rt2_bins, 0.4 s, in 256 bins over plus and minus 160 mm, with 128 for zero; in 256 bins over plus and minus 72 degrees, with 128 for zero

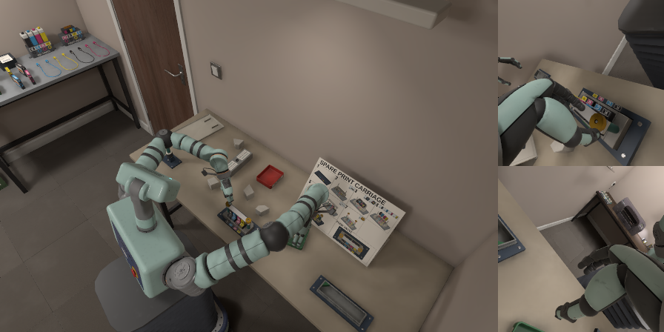R 522 -309 180, 0 1 -100, -96 -30 0, 63, tips 13 2 105, 18 77 106, 3 77 105. L 420 64 125, 0 0 -100, 20 98 0, 21, tips 13 -16 104, 13 -63 105, 5 -36 62. Base. Camera -20 -687 1314, 40 53 -74, 79 -61 -1

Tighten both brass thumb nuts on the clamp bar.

0 128 128 128 128 128 128 56 128 128 128 128 128 128 128 128 128 128 128 124 128 128 158 189 128 128 128 128 128 128 128 128 128 128 128 128
